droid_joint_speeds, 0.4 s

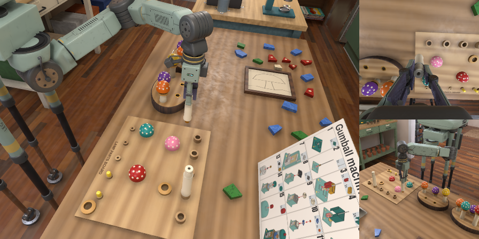R joints -56 108 77 97 71 100 137, 721 35 173, 0 0 -100, -3 -100 0, 20. Torso joints 590. Base. Camera 759 -581 689, -7 70 -71, 99 15 5

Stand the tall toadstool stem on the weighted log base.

[-0.54, -0.07, -0.13, 0.14, 0.03, 0.09, 0.31, 0.89, 0.000, 0.000, 0.000, 0.000]
